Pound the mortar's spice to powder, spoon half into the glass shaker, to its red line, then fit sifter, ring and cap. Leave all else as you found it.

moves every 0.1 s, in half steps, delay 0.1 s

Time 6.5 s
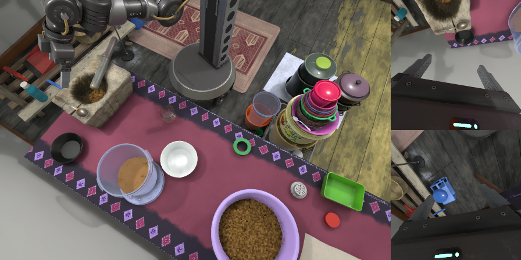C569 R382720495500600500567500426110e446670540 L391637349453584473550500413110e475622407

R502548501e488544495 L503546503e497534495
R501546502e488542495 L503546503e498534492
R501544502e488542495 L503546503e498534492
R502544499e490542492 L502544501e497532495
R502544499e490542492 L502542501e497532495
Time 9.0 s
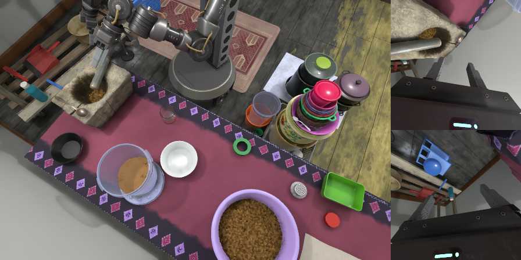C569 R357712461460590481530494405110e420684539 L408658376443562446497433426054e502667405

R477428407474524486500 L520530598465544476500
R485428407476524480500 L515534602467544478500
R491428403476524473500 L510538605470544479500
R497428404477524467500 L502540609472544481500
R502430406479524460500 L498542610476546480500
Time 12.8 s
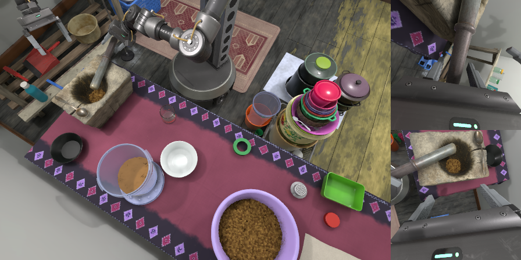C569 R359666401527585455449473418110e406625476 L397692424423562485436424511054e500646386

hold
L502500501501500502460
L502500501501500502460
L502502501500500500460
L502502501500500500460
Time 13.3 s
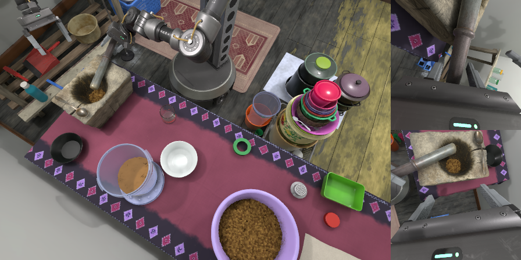C569 R359666401527585455449473418110e406625476 L396692422423562485437423511045e500646385

L502500501500500500470
hold
hold
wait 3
L500490500510500497500
L497480495519502495500
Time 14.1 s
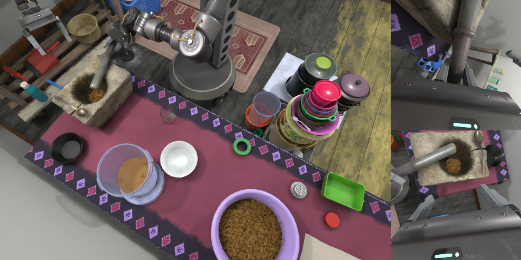C569 R359666401527585455449473418110e405625476 L396692422423562486437423511029e500646385

L495470491528506495500
L496468485529508494500
L495468483531510494500
L495466481533510491500
L495468481533510491500
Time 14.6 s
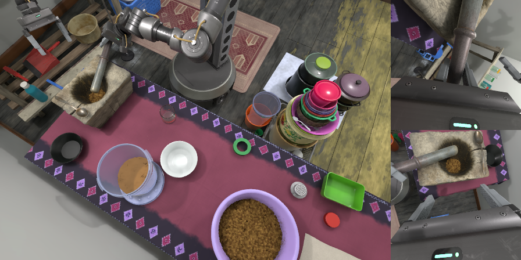C569 R359666401527585455449473418110e406625476 L395687420426567503433426497029e501642383

L492468479533510491500
L492474477530510490500
L491474473532508489500
L493478475530506490500
L492482471531502492500
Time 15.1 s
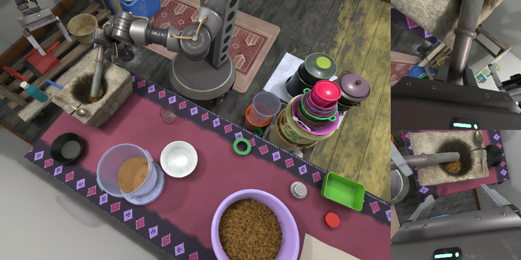C569 R359666401527585455449473418110e406625476 L393680414434570529425437482029e499635379

L493486473528500490500
L493488475528500490500
L494486479525500491500
L495486481523498494500
L493478481520494497500
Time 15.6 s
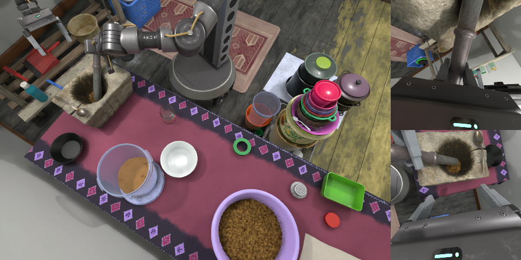C569 R359666400527585455449473418110e406625476 L390677407441565547419450468029e494630380

L493474481519488503500
L491470475520478507500
L491472475522468513500
L488472472523460515500
L488474472525454516500
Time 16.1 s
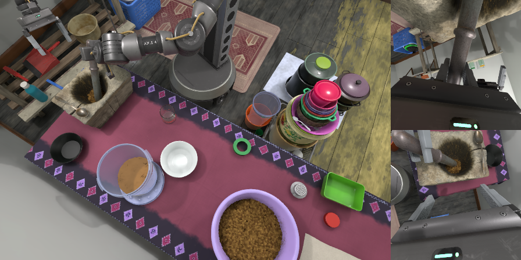C569 R359666401527585455449473418110e406625476 L387672401433554551426456449029e496632380

L488476470527452516500
L489476468526450514500
L489478466526450512500
L489480466526448512500
L489482466525448510500e513550532
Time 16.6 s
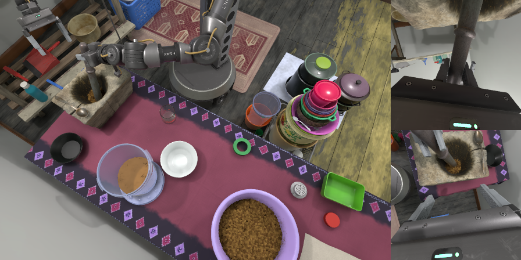C569 R359666401527585455449473418110e405625476 L383667392411535529458463417029e508648383

L491484465525448510500e503544534
L490486461525446508500
L492488461524446506500
L492490463524446504500
L494492462523446502500
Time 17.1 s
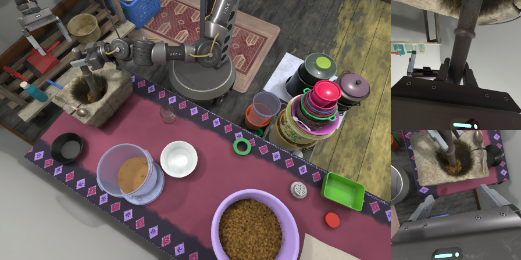C569 R359666401527585455449473418110e406625476 L380664382404526492502479402029e510660392

L495494464523446500500
L495496464522448498500
L496498468520460497500
L495500474517474495500
L498498484512486497500
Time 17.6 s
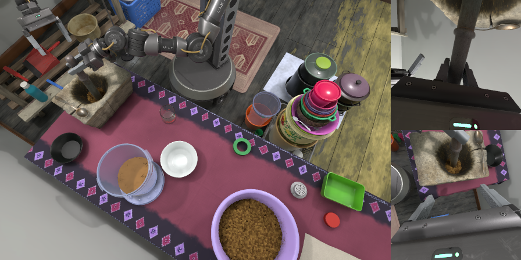C569 R359666401527585455449473418110e406625476 L378663371415531458543496410029e502664402

L501498496506494498500
L503498503
hold
hold
hold
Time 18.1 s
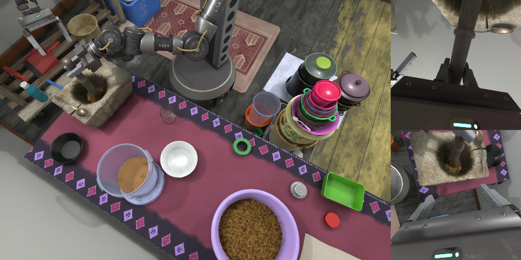C569 R359666401527585455449473418110e406625476 L377663369418534454549500413029e499663403

hold
hold
hold
hold
hold
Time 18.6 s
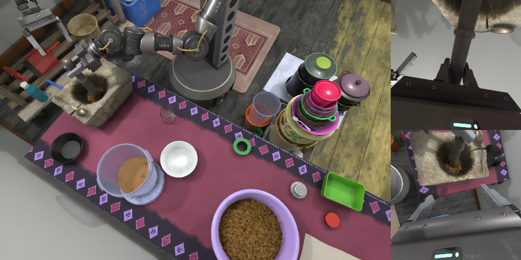C569 R359666401527585455449473418110e406625476 L377663369418534454549500413029e499663403

hold
hold
hold
hold
hold
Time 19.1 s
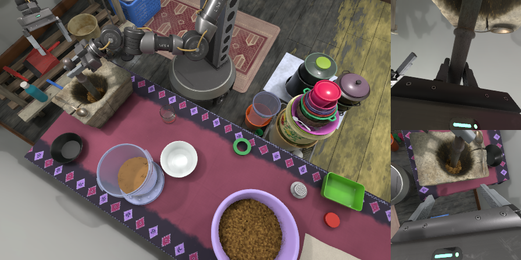C569 R359666401527585455449473418110e406625476 L377663369418534454548500413029e499663403

hold
hold
hold
hold
hold
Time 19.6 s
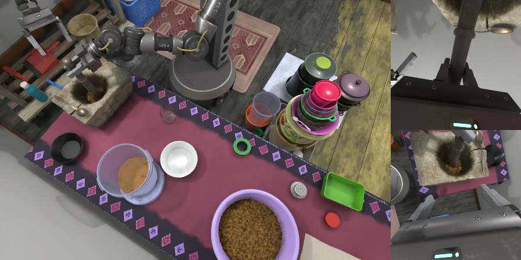C569 R359666401527585455449473418110e406625476 L377663369418534454548500413029e499663403

hold
hold
hold
R499500513 L503472503
R493502519 L503446503
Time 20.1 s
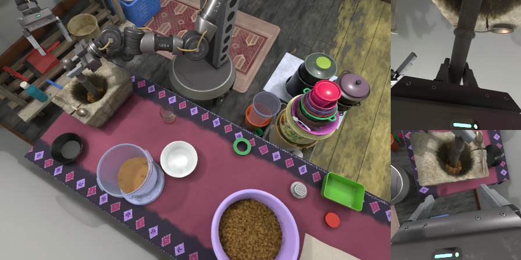C569 R359666401527585455449473418110e406625476 L377663369418534454548500413029e499663403

R490504523 L503424503
R490502525 L503416505499498502500
R493500527 L506412507
R494500524 L506420507e477472490
L505444505e483478492
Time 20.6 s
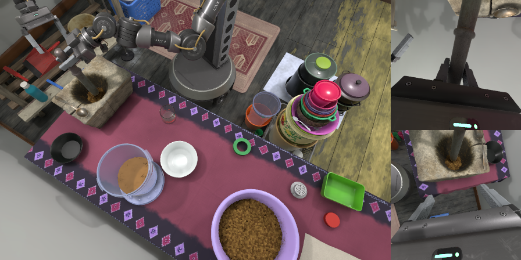C569 R355667404527585455449473418110e404626477 L377650369419536454549499413029e495659401

R503500510 Le491488496
hold
hold
hold
hold
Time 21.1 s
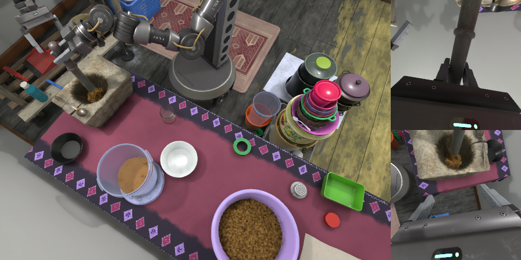C569 R354667405527585455449473418110e403626478 L377644369418535454549500413029e494657400

hold
R509496510 L506488509
R509494510 L506486509
hold
L506490507
hold
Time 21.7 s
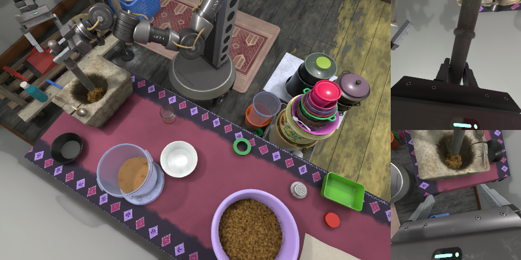C569 R355667405527585455449473418110e404626478 L377643369418535454549500413029e494657400

hold
L499486449
L495502410
L504610451
L516702537
L521576565e524542527
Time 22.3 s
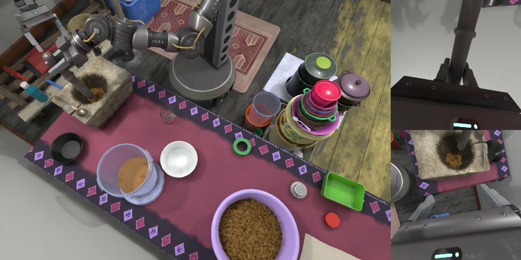C569 R355667405527585455449473418110e404626478 L376647358418533453549500413029e494656399

L520350530e473464483
L516314500e456442468
R508498506 L515416500e478474487
L511626520
L515718531
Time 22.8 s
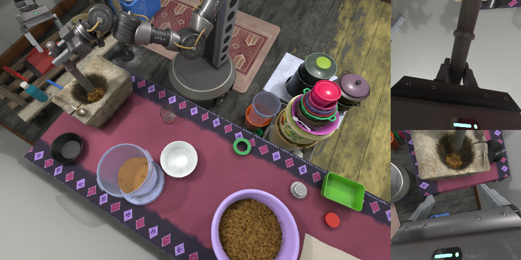C569 R355667405527585455449473418110e404627478 L379642365419535454549500413029e494657400

L535580513
L553348480e495468466
L559312457
L546402465
L503592503500500500500
